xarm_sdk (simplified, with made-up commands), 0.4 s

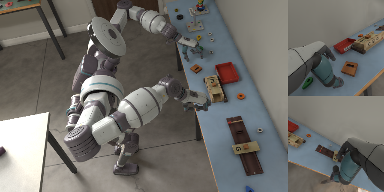R 596 -355 289, 0 0 -100, 100 0 0, 15, tips 24 33 133, 26 83 136, 8 54 93. L 648 261 58, 20 -28 -94, -95 16 -25, 50, tips 21 -10 153, 21 -106 155, 9 -54 92. Base. Camera 517 -1257 1510, -12 64 -76, 99 -1 -16
right.set_servo_cartesian([595.9, -355.0, 289.3, 180.0, 0.0, 90.0])
right.set_gripper_position(109)
right.move_thumb(24.3, 33.0, 132.9)
right.move_index(25.9, 83.2, 135.5)
right.move_middle(8.4, 54.0, 93.2)
left.set_servo_cartesian([648.3, 261.2, 57.7, -165.1, -13.5, -103.0])
left.set_gripper_position(357)
left.move_thumb(21.2, -9.7, 153.4)
left.move_index(21.3, -106.2, 155.0)
left.move_middle(8.9, -54.0, 92.5)
base.move(0.0, 0.0, 0.0)

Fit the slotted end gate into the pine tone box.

right.set_servo_cartesian([595.8, -355.0, 289.3, 180.0, 0.0, 90.0])
right.set_gripper_position(110)
right.move_thumb(24.2, 32.9, 132.9)
right.move_index(25.6, 83.4, 135.8)
right.move_middle(8.4, 53.5, 92.9)
left.set_servo_cartesian([645.5, 248.1, 56.1, -166.6, -24.2, -88.6])
left.move_thumb(21.1, -9.4, 153.4)
left.move_index(21.4, -106.5, 155.0)
left.move_middle(8.9, -54.7, 91.8)
base.move(0.0, -0.1, 0.0)
